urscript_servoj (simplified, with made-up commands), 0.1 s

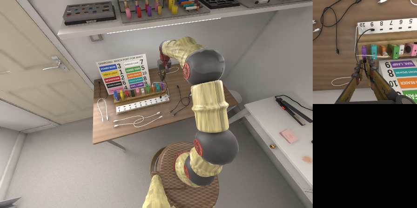R joints -12 18 29 71 0 55 -2, 694 144 178, 10 2 -99, -25 97 0, 10. Torso joints 135. Base. Camera 46 194 830, 51 0 -86, 1 -100 0
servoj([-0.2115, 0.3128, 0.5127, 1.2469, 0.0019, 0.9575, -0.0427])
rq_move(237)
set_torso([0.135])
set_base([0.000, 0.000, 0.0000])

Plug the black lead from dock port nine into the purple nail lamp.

servoj([-0.2104, 0.3163, 0.5161, 1.2465, 0.0082, 0.9476, -0.0525])
rq_move(254)
